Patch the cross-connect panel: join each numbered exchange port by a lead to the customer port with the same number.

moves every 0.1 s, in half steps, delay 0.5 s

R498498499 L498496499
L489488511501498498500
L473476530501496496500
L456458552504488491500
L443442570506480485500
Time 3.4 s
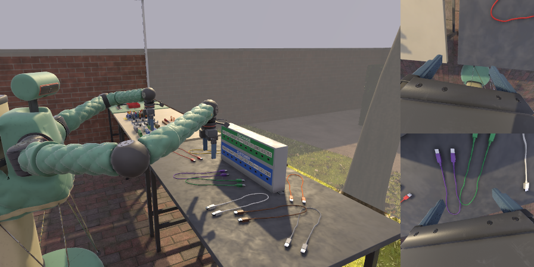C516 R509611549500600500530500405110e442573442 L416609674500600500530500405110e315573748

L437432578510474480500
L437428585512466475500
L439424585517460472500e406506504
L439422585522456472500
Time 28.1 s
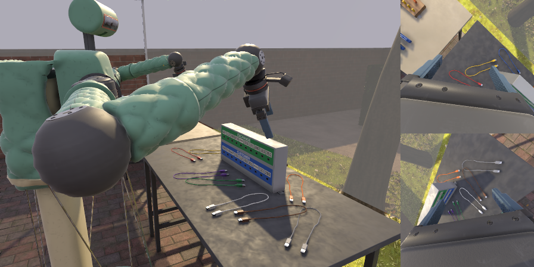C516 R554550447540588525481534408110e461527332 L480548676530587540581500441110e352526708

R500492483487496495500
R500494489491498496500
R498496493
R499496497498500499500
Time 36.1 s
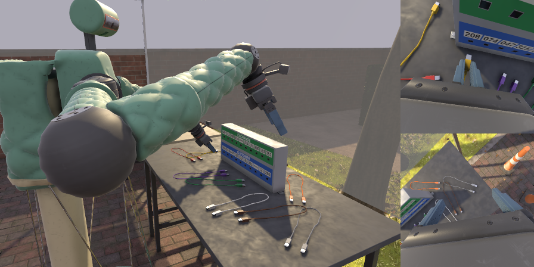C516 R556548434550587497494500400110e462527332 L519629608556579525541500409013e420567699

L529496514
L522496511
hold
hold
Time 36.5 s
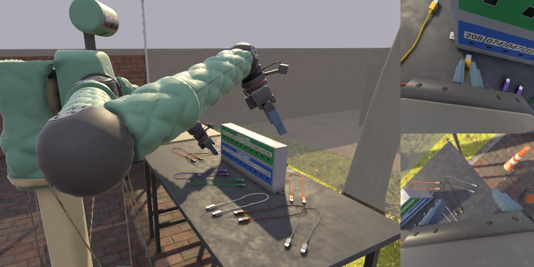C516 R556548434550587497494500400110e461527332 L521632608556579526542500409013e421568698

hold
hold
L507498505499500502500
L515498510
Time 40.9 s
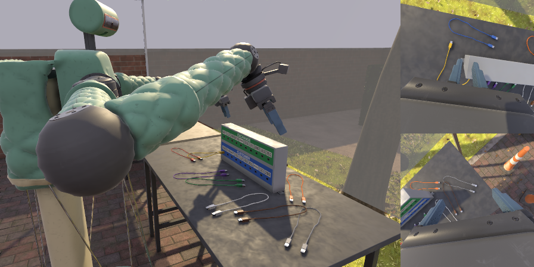C516 R556548434550587497494500400110e462527332 L541583632533594512535500406024e423542703

L553572583497504514500
L547586572497504514500
L529602548497504514500
L510614523497502512500
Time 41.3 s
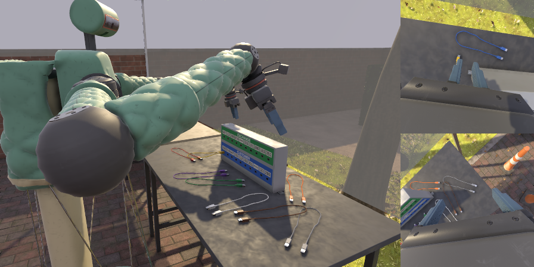C516 R556548434550587497494500400110e461527332 L557592655522597507532500405024e428543701

L499614508498502510500
L496604500499502508500
L496580500498502506500
L496560499
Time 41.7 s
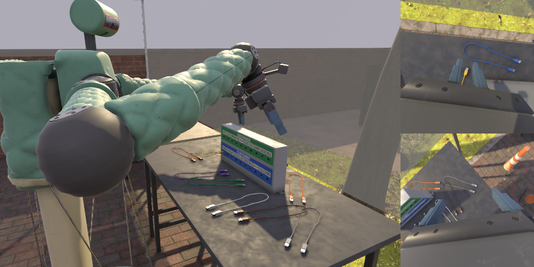C516 R556548434550587497494500400110e461527332 L567607669513599504529500404024e435547698

L497532501
hold
hold
hold
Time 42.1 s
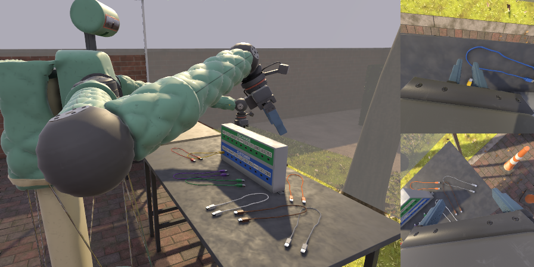C516 R556548434550587497494500400110e461527332 L568630671506600502528500404024e440556694

L497518501
L496540500502500501500
L496548500
L497536501
L498518499
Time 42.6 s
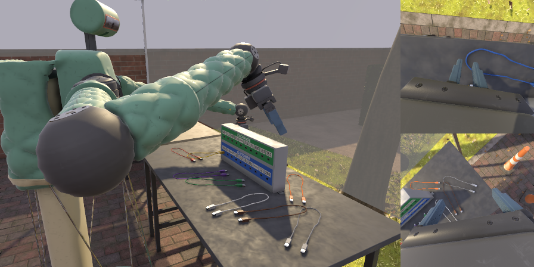C516 R556548434550587497494500400110e461527332 L568636670505600501527500404024e441560692

L498504499
hold
hold
L497498501500500500476
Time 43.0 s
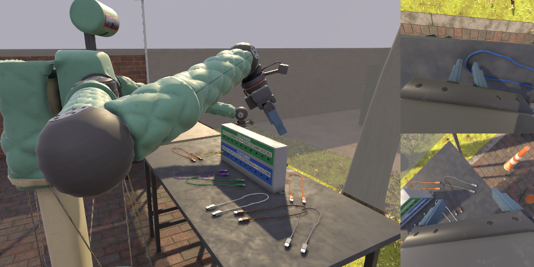C516 R556548434550587497494500400110e461527332 L567643670505600502527500404024e442562691

hold
hold
hold
hold
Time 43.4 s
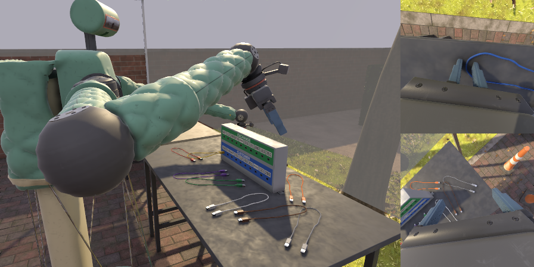C516 R556548434550587497494500400110e461527332 L567646670505600502527501404024e442563691

hold
L486484525498498499500
L471472551498494499500
L459472576498492499500
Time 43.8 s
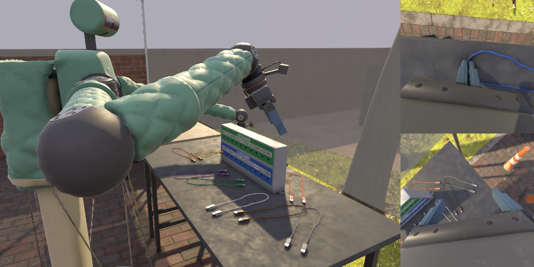C516 R556548434550587497494500400110e461527332 L567646670505600502527501404003e442563691

L454480585500490500500e466480521
L448488594500490500500e462484521
L450494590500492500500
L447498591500490500500
L445496590500490500500
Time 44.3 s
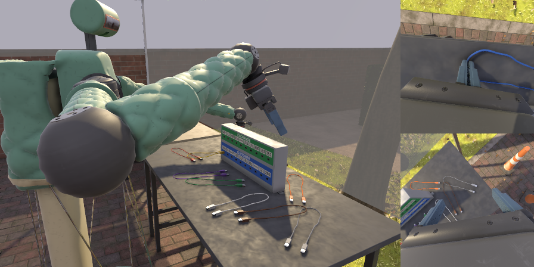C516 R556549434550587497494500400110e461527332 L565643676505600501529500404003e438562693

L439498585500488500500
L433498579500486500500
L421498566503480499500
L413498547502474501500
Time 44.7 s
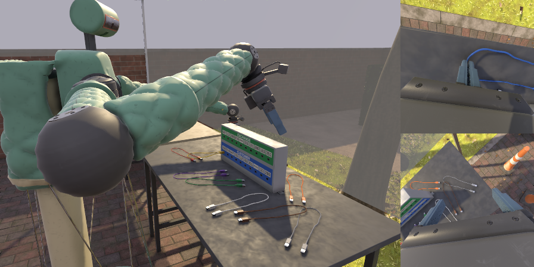C516 R556548434550587497494500400110e461527332 L555641694505600501535500406003e428558698

L406496525500468500500
L402496504500464500500
L403498485500462500500
L407498474500462500500
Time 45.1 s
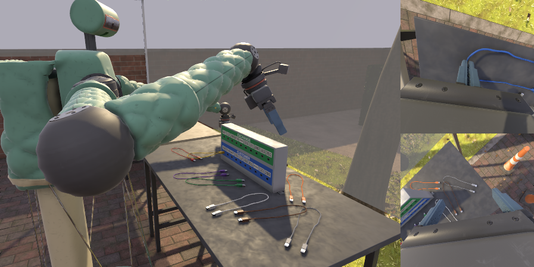C516 R556548434550587497494500400110e461527332 L542641712505600502544500410003e416556703

L412498466497462501500
L415498460497462501500
L419496455500462500500
L418498451500462500500
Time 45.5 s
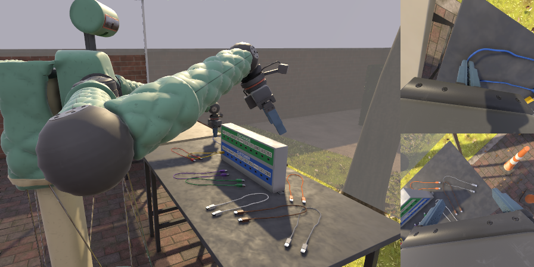C516 R556548434550587497494500400110e461527332 L520641718504600504566500425003e393552708

L421498445499462502500
L422498441497464501500
L425498440500464500500
L430502443500468500500
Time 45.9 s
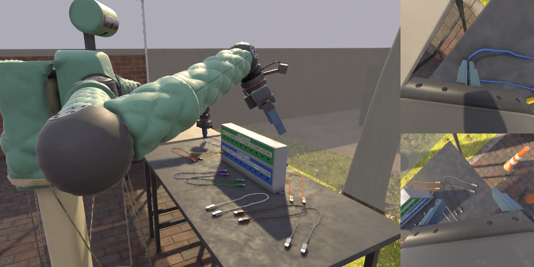C516 R556548434550587497494500400110e461527332 L504641712503600504582500443003e381548709

L441506449500472500500
L449508454497476501500
L455510461497480501500
L459510462500482500500
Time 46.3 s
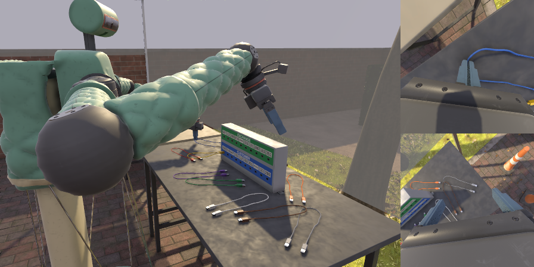C516 R556548434550587497494500400110e462527332 L487641701502600505595500468003e367544709

L461510463500482500500
L467506470500484500500
L479502483
hold
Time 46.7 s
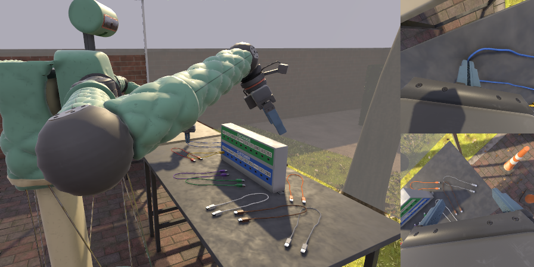C516 R556548434550587497494500400110e462527332 L474643690501600506599500489003e358540708

hold
hold
L499498497500500500521
hold
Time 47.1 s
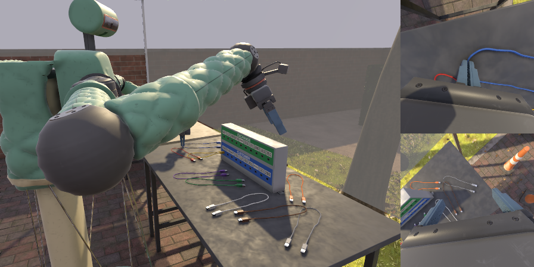C516 R556548434550587497494500400110e462527332 L466645683500600505600500502003e354538708

hold
hold
hold
hold
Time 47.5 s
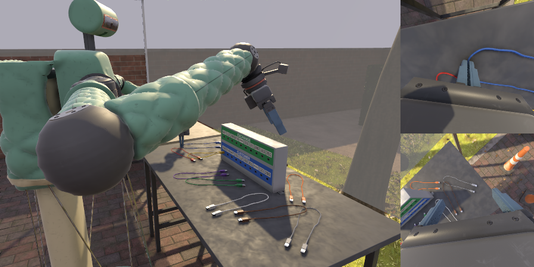C516 R556548434550587497494500400110e462527332 L465645682500600505600500503003e354538708

hold
hold
hold
hold
